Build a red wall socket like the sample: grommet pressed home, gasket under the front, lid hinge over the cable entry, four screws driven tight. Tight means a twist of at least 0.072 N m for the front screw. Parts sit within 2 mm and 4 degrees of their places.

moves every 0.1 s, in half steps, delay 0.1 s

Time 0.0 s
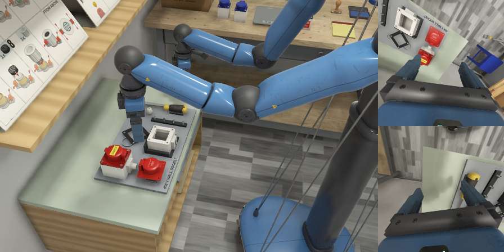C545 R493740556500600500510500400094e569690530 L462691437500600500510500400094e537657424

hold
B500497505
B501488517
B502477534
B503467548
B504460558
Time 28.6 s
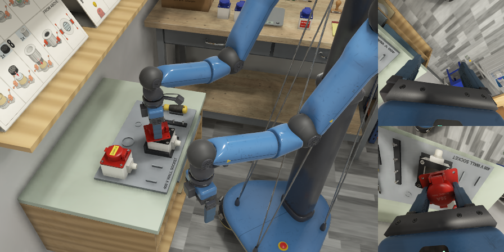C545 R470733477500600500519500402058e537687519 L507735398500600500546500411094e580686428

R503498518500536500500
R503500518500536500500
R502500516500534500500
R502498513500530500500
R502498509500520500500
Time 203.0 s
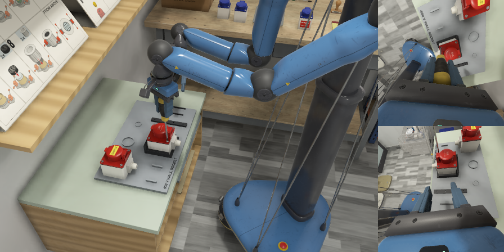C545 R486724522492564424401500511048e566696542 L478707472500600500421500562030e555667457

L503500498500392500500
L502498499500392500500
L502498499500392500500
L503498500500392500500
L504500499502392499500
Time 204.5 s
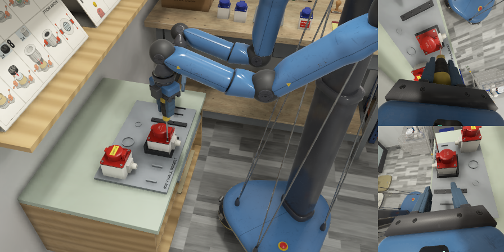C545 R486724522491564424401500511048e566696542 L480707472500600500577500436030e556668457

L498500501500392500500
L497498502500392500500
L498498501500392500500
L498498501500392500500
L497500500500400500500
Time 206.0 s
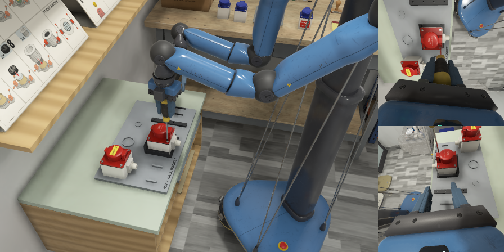C545 R486724522491564424401500511048e566696542 L480708472499600500586500448030e556669457

L500504497502610499500
L502504496502610499500
L500504497500610500500
L500504497500610500500
L499504498500610500500
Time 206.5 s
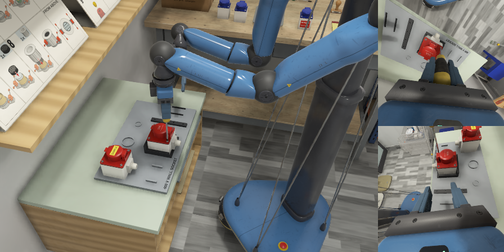C545 R486724522491564424401500511048e566696542 L480708472500600500499500400030e556669457

L499504498500610500500
L499504498499610498500
L497504500499608498500
L497504500500610500500
L499504498500610500500
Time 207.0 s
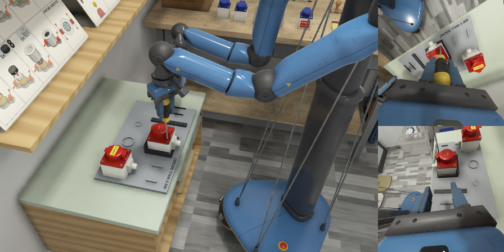C545 R486724522491564424401500511048e566696542 L479708471500600500419500442030e556668457

L497504500500610500500
L498504501500610500500
L498504501500610500500
L498504501500608500500
L500504503500608500500
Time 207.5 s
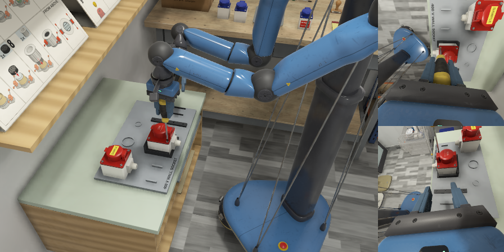C545 R486724522491564424401500511048e566696542 L478709472500600500413500550030e555668457

L500504503500602500500
L501504502500564500500
L500502500500524500500
hold
hold
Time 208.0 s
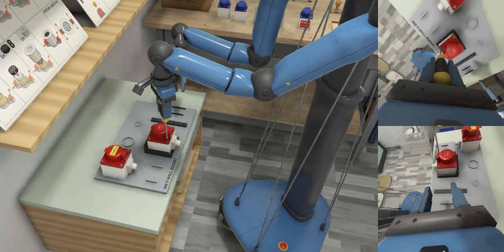C545 R486724522491564424401500511048e566696542 L478709472500600500456500590030e555667457

L500496500
L502492499500492500500
L502492499500454500500
L500496497500414500500
L500498497500396500500
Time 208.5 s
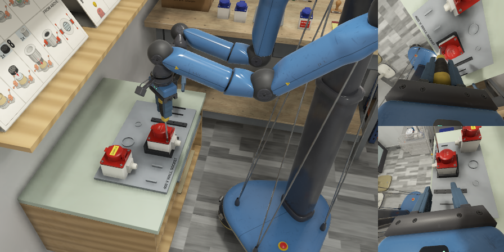C545 R485724522492564424401500511048e566696542 L478708472500600500436500577030e555667457

L502498499500392500500
L503498498500392500500
L503500498500392500500
L503500498500392500500
L503498500500392500500
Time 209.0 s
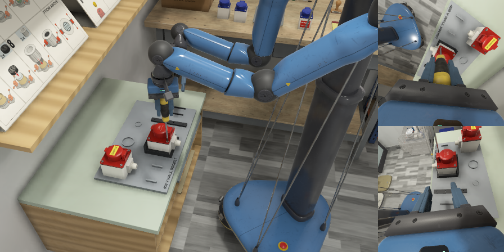C545 R486724522491564424401500511048e566696542 L479708471500600500401500484030e555668457

L503498500500392500500
L504498502500392500500
L504500502500392500500
L503500500500392500500
L501498502502392499500
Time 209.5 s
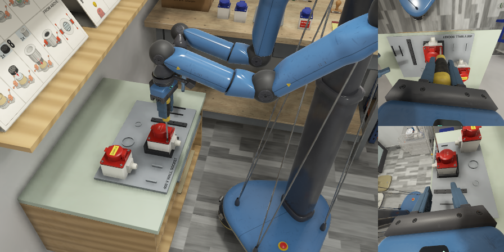C545 R486724522491564424401500511048e566696542 L480708472500600500464500407030e556668457

L502498503502392499500
L502498503500394500500
L501500502500392500500
L500500503500392500500
L500498503500392500500
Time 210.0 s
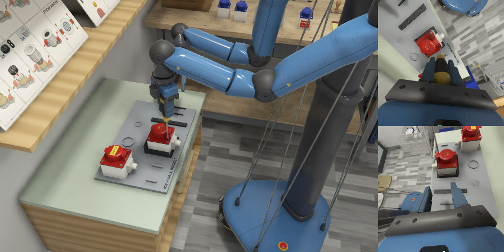C545 R486724522491564424401500511048e566696542 L480708472500600500562500422030e556668457

L500498503500392500500
L498498501500392500500
L498498501500392500500
L498500501500392500500
L498500501500392500500
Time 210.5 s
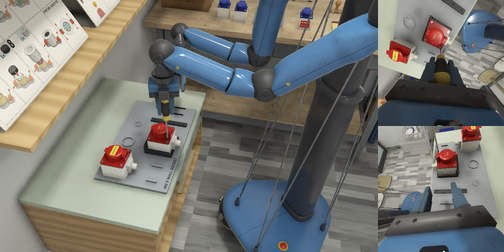C545 R486724522491564424401500511048e566696542 L479707473500600500599500514030e555668457

L498500501498400501500
L498504501498440501500
L500508500500486500500
L502506499500542500500
L503506500500588500500
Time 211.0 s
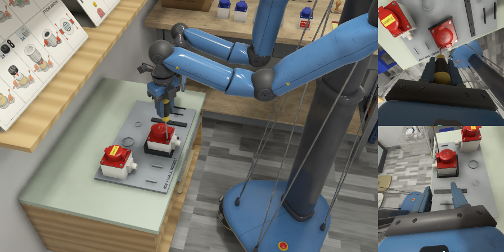C545 R486724522491564424401500511048e566696542 L479708473500600500579500562030e555668457

L504504499500606500500
L503504498500608500500
L502504499500608500500
L502504499499610498500
L502504499500610500500
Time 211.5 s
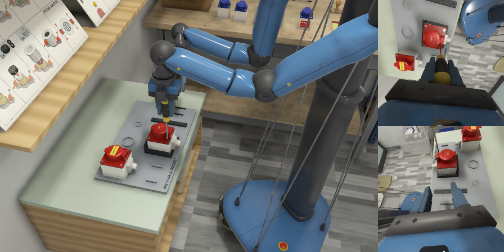C545 R486724522491564424401500511048e566696542 L480709473499600500594500467030e556669457

L502504496500610500500
L502504496500610500500
L500504497500608500500
L500504497499608498500
L499504498499610498500
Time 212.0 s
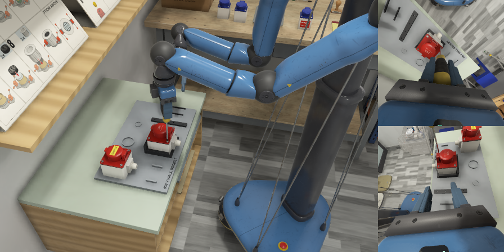C545 R486724522491564424401500511048e566696542 L480709472499600500519500402030e556669457

L498504497499610498500
L498504497502608499500
L499504498500608500500
L499504498500610500500
L499504498500610500500
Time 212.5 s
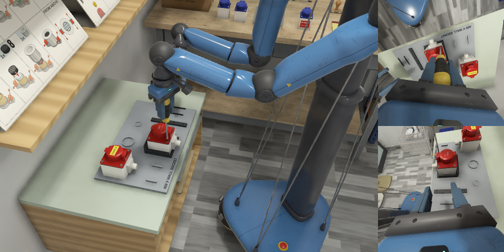C545 R486724522491564424401500511048e566696542 L479709471499600500425500434030e556668457

L497504500500608500500
L498504501499608498500
L498504501500610500500
L498504501500610500500
L498504501500608500500
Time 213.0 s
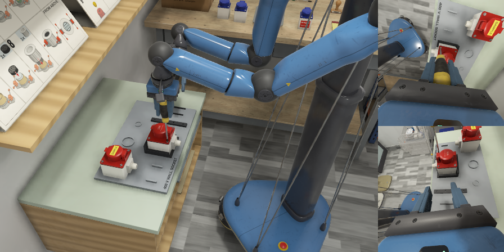C545 R486724522491564424401500511048e566696542 L479709472500600500405500532030e555668457

L500504503500608500500
L501504502500600500500
L501504502500562500500
L500502500500522500500
hold
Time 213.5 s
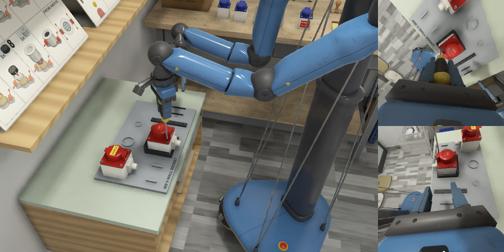C545 R486724522491564424401500511048e566696542 L478709472500600500456500590030e555668457

hold
L502496499
L502492499500492500500
L499492498500454500500
L499494498500414500500
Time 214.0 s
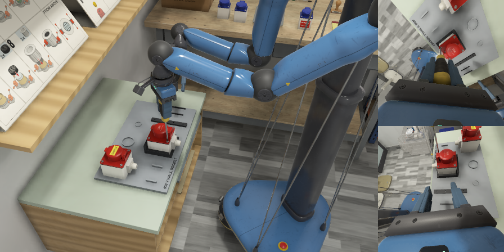C545 R485724522492564424401500511048e566696542 L478708472500600500450500586030e555668457

L503498498500396500500
L503500498500392500500
L503500498500392500500
L502498499500392500500
L502498499500392500500
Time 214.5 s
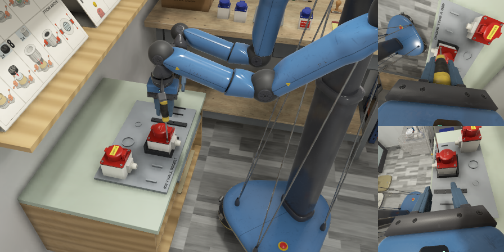C545 R486724522491564424401500511048e566696542 L479708471500600500400500504030e555668457

L503498500500392500500
L504500499502392499500
L504500499502392499500
L503498500500392500500
L502498503500392500500
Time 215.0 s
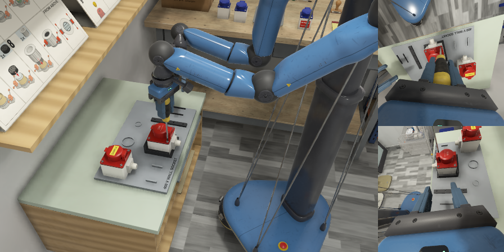C545 R486724522491564424401500511048e566696542 L479708471500600500446500416030e556668456

L502498503500392500500
L502500503500392500500
L502500503500392500500
L501498502500394500500
L500498503500394500500
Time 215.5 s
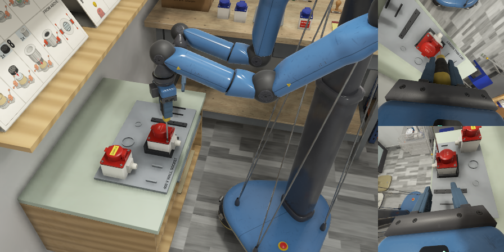C545 R486724522491564424401500511048e566696542 L480708472500600500545500411030e556669457

L500498503500392500500
L500498503500392500500
L498500501500392500500
L498500501501392502500
L498498501501392502500
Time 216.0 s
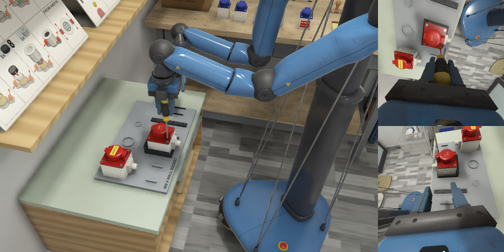C545 R486724522491564424401500511048e566696542 L479708473500600500600500493030e556668457

L498498501500392500500
L497500500500398500500
L498506501500438500500
L500510500500486500500
L503506500500540500500
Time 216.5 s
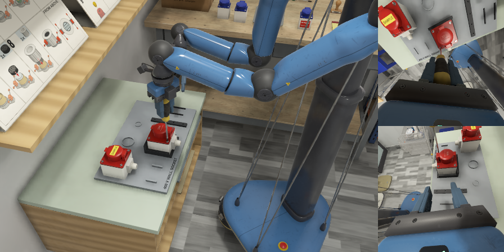C545 R486724522491564424401500511048e566696542 L479708473500600500575500566030e555668457

L503506500500582500500
L503504500500598500500
L503504498500600500500
L503504498500602500500
L503502498500602500500
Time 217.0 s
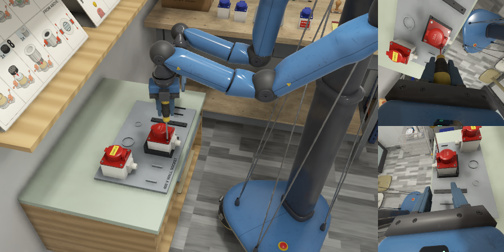C545 R486724522491564424401500511048e566696542 L480709473499600500600501493030e556668457

L502504499500602500500
L500504497499600498500
L500504497499600498500
L500502497500600500500
L500504497500600500500
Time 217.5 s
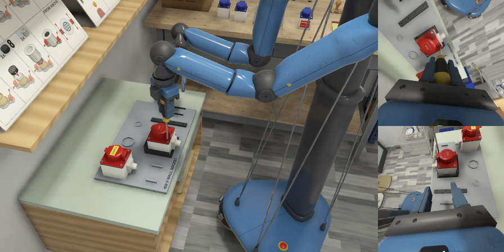C545 R486724522491564424401500511048e566696542 L480709472500600500551500414030e556669457

L500504497500602500500
L500504497500602500500
L500504497500600500500
L499504498499600498500
L499504498499602498500
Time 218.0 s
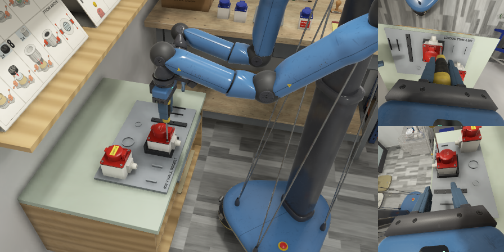C545 R486724522491564424401500511048e566696542 L480709471499600500459500409030e556669457

L499504498500602500500
L499504498500596500500
L500504500499560498500
L502504499499522498500
hold
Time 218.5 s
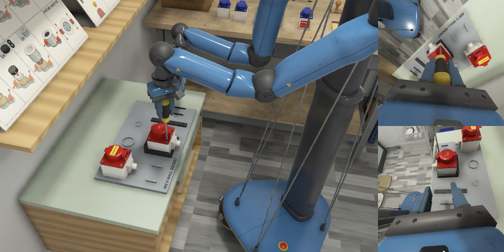C545 R486724522491564424401500511048e566696542 L479709471499600500409499459030e556668457

hold
L500504500499548498500
L500504500499586498500
L500504500499562498500
hold
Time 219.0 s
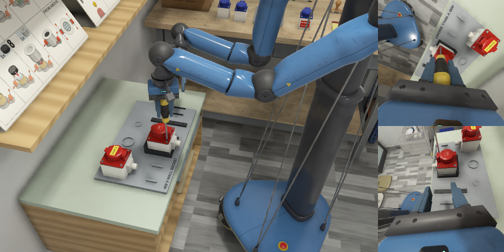C545 R486724522491564424401500511048e566696542 L479709471499600500400499494030e556668457

hold
hold
L502496499502498499500
L502488499502486499500
L502486499499450498500
L503490500500414500500
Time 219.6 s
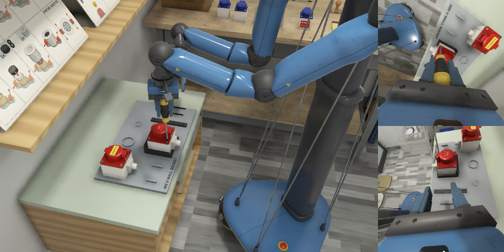C545 R485724522492564424401500511048e566696542 L479708471500600501400500493030e555668457

L506496501500400500500
L504496499500398500500
L503496500500396500500
L501492502503402500500
L501468504511438504500
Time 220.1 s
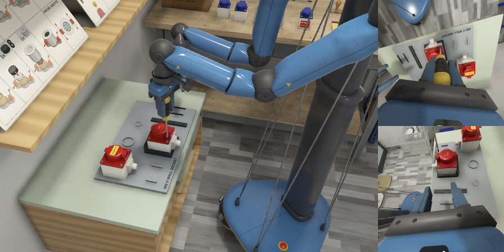C545 R486724522491564424401500511048e566696542 L480706471500600500445500416030e556668457

L502448509520476510500
L509468526528492501500
L519500546533496488500
L520518557533496483500
L516526563534496485500
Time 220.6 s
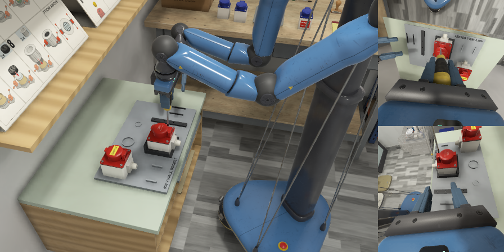C545 R486724522491564424401500511048e566696542 L482700477499598520473519406030e556669454

L511542566532496489500
L506558565530496493500
L505568571531496495500
R501504494 L503572575531494495500
R499524471502500499500 L503576575529494496500
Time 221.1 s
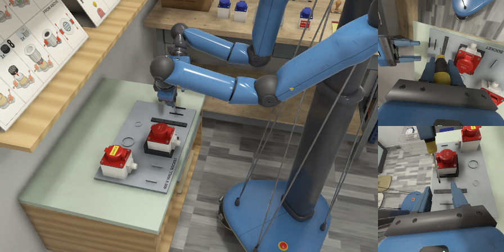C545 R485724522491564424401500511048e566696542 L484713496508587548480549415030e558671454

R495542449 L501570569528494497500
R494540452503500500500 L501544542518496497500
R496526468 L499514513
R499512486500500500500
R502502496
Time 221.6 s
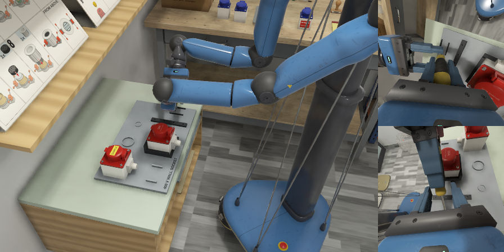C545 R484732512492565425401500511048e568696541 L484727510508576565486565425030e557670457

hold
R500500500500500500460
R500500500500500500460
R500500500500500500460
R500500500500500500460
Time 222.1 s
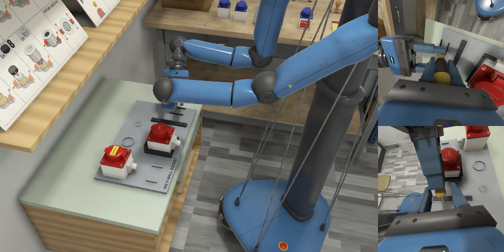C545 R484732511492565425401500511041e568696541 L485727510508576564485565425030e557670457

hold
L503498500500500500500
hold
hold
hold
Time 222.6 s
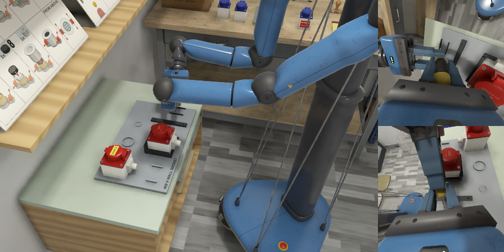C545 R485732511492565424401500510027e568696541 L484727510508576564485565425030e557670457

hold
L502500499500500500517
hold
hold
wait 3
L499484488
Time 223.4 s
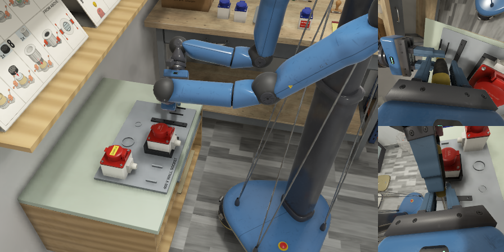C545 R484732511492565425401500511027e567696541 L485727510508576564486565425047e558670457

L496460468
L493442450
L493430440
R501502502506494501500 L501436434
R499508508515484504500 L513456433
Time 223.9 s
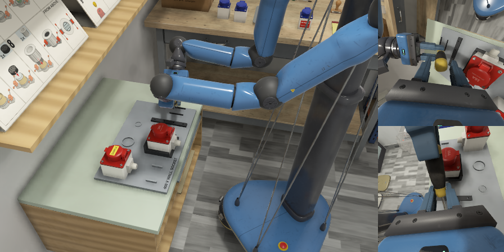C545 R484732511492565425401500511027e567696541 L483715500507576564485565425047e558671452

R495512514521478505500 L522478429502502506500
R496512515522474503500 L527496423505502516500
R496512515524474505500 L531508420507500522500
R496512515522476506500 L532512422508500524500
R496512515522476506500 L532514422506500525500
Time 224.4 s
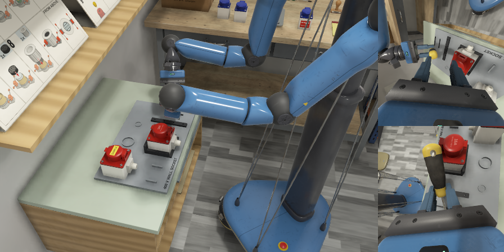C545 R483736515504578438401496490027e560696541 L489710479499575566478565427047e568680442

R496512515524474505500 L530514423505500524500
R495512516524474505500 L523512443503500518500
R493512518522476503500 L509506476
R494514519522476503500 L501500494501502502500
R493512520522474506500 L498500501
